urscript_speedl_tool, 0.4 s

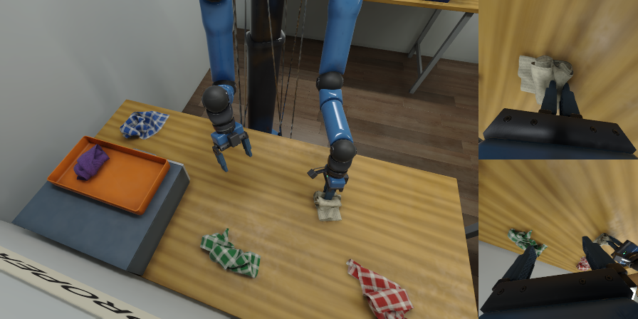R -36 673 428, 23 91 -35, 81 2 59, 90. L 310 857 375, -1 96 -26, 4 26 96, 12. Base. Camera 885, -3 84 54, 100 4 0

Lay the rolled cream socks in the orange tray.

speedl(in_tool([0.000, 0.000, 0.000, 0.00, 0.00, 0.00]), a=5) # right
rq_move(10) # right
speedl(in_tool([-0.002, 0.001, -0.028, -0.15, -0.01, -0.02]), a=5) # left
rq_move(233) # left
set_base([0.000, 0.000, 0.000])
